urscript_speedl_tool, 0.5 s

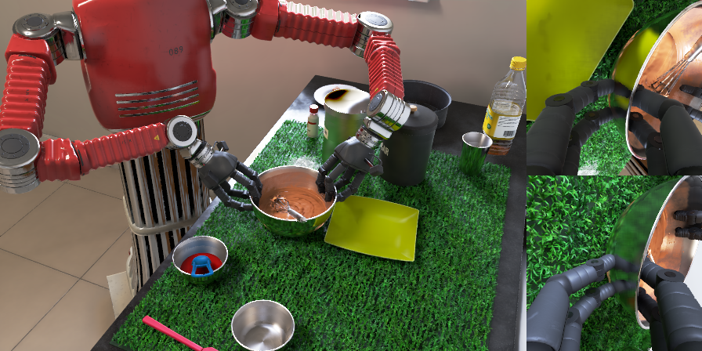R -29 799 981, 69 72 -10, 71 -70 -11, 0, tips 19 -5 145, 18 8 146, -18 8 146, -18 -6 146. L 148 796 1000, -53 82 -20, -77 -57 -30, 0, tips 18 7 146, 18 -6 145, -18 -6 146, -18 6 147. Camera 1690, 0 60 80, 100 1 0

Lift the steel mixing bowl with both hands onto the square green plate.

speedl(in_tool([0.001, 0.038, -0.038, 0.00, -0.01, 0.00]), a=5) # right
rq_move(255) # right
set_thumb([0.000, 0.000, 0.000]) # right
set_index([0.000, 0.000, 0.000]) # right
set_middle([0.000, 0.000, 0.000]) # right
set_ring([0.000, 0.000, 0.000]) # right
speedl(in_tool([0.000, 0.030, -0.044, 0.00, 0.00, 0.00]), a=5) # left
rq_move(255) # left
set_thumb([0.000, 0.000, 0.000]) # left
set_index([0.000, 0.000, 0.000]) # left
set_middle([0.000, 0.000, 0.000]) # left
set_ring([0.000, 0.000, 0.000]) # left
